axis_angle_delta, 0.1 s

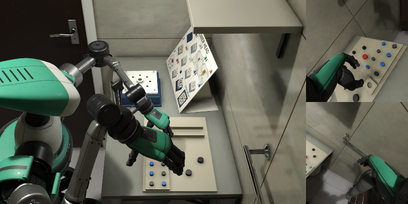R 439 -271 485, 0 0 -100, 100 0 0, 96, tips 15 -12 123, 21 106 124, 4 106 125, -13 107 122, -28 104 102. L 465 139 95, 1 0 -100, -91 41 -1, 42, tips 15 -18 124, 24 -75 125, 7 -75 125, -10 -40 66, -22 -40 59. Base. Camera 427 -762 1154, 1 72 -69, 100 -1 1

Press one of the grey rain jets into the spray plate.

right position: 0.0 0.0 0.0; rotation: 0.91 0.39 0.15 0.1
left position: 1.0 -4.6 -0.9; rotation: -0.14 -0.10 -0.98 3.2; gripper: 4.2; thumb: 0.0 0.1 0.0; index: 0.0 0.0 0.0; middle: 0.0 0.0 0.0; ring: 0.0 0.0 0.0; little: 0.0 0.0 0.0
base: 0.0 0.0 0.0
